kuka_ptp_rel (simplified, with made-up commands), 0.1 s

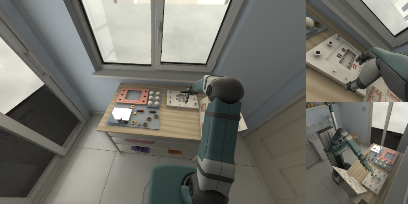R joints 4 39 94 12 2, 695 -31 883, -3 3 -100, 99 -11 -3, 76, tips 15 1 124, 21 92 125, 4 92 125. Torso joints 583. Base. Head 7 47. Camera 19 183 1534, 67 8 -73, 12 -99 0

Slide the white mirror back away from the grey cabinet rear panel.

PTP_REL {A1 -0.58, A2 1.54, A3 -0.28, A4 -1.62, A5 -0.73}
